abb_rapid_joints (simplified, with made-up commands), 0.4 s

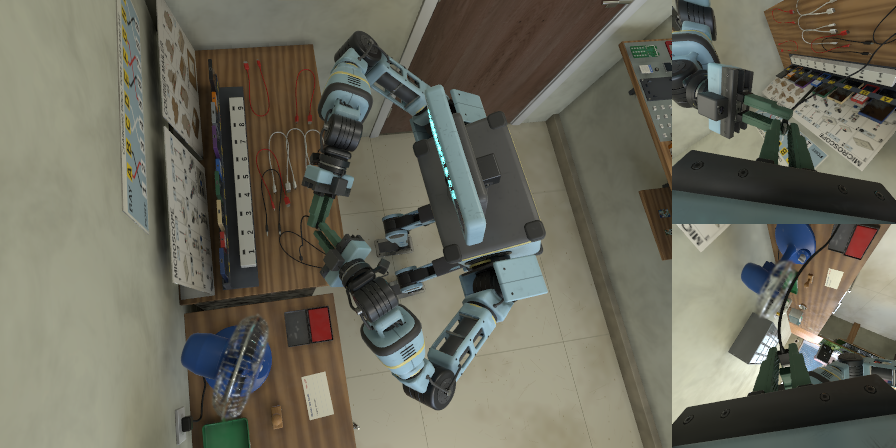R joints 151 31 -83 96 107 -47 -33, 535 29 437, 42 78 -46, -77 4 -63, 15. L joints 131 38 -56 95 110 -64 41, 528 57 448, 30 -86 -42, 56 51 -65, 12. Torso joints 356. Base. Camera 669 304 1436, -17 -25 -95, -97 22 11
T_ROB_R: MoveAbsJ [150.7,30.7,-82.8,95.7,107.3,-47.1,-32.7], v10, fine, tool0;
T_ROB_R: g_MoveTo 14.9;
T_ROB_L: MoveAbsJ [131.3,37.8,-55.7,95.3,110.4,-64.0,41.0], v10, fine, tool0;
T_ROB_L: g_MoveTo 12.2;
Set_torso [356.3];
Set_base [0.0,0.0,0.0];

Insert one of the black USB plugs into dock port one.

T_ROB_R: MoveAbsJ [150.8,30.7,-82.7,95.6,107.4,-47.2,-32.8], v10, fine, tool0;
T_ROB_R: g_MoveTo 0.0;
T_ROB_L: g_MoveTo 21.8;
